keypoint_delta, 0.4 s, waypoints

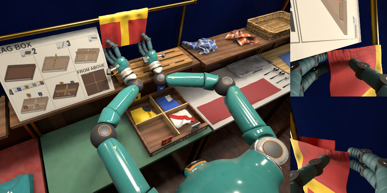R -7 466 874, -40 -52 75, -25 85 46, 30, tips 0 -23 145, 12 23 147, -12 25 146. L -171 457 783, -58 -53 61, 38 -85 -38, 31, tips 0 25 145, 12 -23 146, -12 -23 147. Base. Camera 1795, 1 71 70, 100 -2 0

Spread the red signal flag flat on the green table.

R500500500497512506503489494t500507500i500492500m500494500 L500500500495511505505489495t500494500i500508500m500508500
